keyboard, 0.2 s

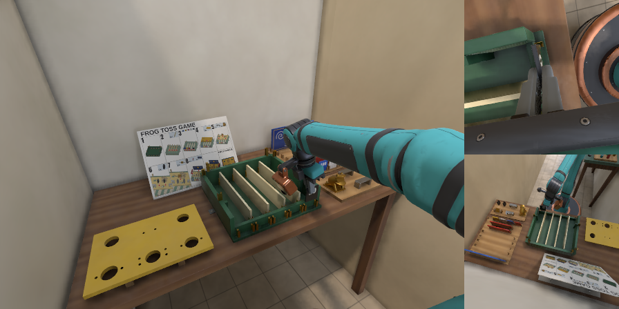R 250 452 631, 26 96 12, 41 0 -91, 4. Base. Camera 1354, -2 43 90, 100 6 0

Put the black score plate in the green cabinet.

> f5 w1 x4
